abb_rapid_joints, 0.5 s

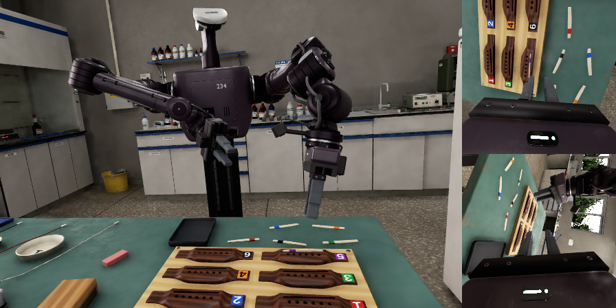R joints 107 29 -118 126 -22 -62 -146, 524 37 175, 87 38 -32, 23 26 94, 25. L joints 107 18 -132 49 -49 41 -145, 705 189 89, 17 -25 -95, -97 15 -21, 20. Torso joints 691. Camera 1221 40 314, -98 1 -19, 2 100 -8
T_ROB_R: MoveAbsJ [107.2,29.2,-117.6,125.8,-21.9,-61.5,-145.7], vmax, fine, tool0;
T_ROB_R: g_MoveTo 25.5;
T_ROB_L: MoveAbsJ [106.6,17.5,-132.4,49.2,-49.5,40.8,-144.9], vmax, fine, tool0;
T_ROB_L: g_MoveTo 19.7;
Set_torso [691.4];

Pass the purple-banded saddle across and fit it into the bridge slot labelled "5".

T_ROB_R: MoveAbsJ [107.2,29.2,-117.6,125.6,-21.9,-61.5,-145.7], vmax, fine, tool0;
T_ROB_L: MoveAbsJ [111.5,22.7,-130.2,59.2,-52.1,37.4,-143.7], vmax, fine, tool0;
